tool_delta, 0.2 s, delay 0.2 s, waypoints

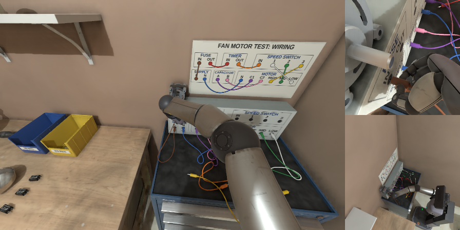R 15 436 541, -30 66 69, 83 54 -15, 1, tips 12 30 89, 15 49 92, 5 38 52, -8 36 47. Base. Head 6 38. Camera 1531, 0 61 79, 100 0 0

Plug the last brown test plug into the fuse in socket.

R507500504483502485499t505516491i504483489m500500500r500500500 B500500500 E500500
